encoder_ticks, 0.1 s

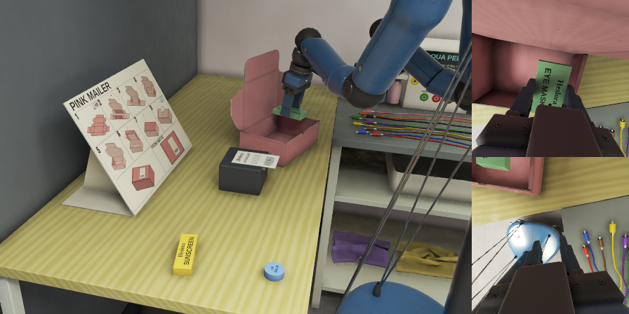R joints 14 -16 134 12 -112 -27, 339 -234 141, 14 17 -97, 32 -94 -12, 34. L joints -40 25 80 -6 -97 38, 507 -107 114, 18 0 -98, -2 -100 0, 54. Torso joints 697. Base. Camera -100 1185 617, 48 -77 -43, -84 -54 3
2207,1865,3573,2189,777,1740,34,1596,2334,2954,1975,947,2475,54,697,0,0,2048

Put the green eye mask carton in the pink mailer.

2206,1865,3573,2189,777,1741,34,1596,2333,2949,1975,953,2476,53,697,0,0,2048
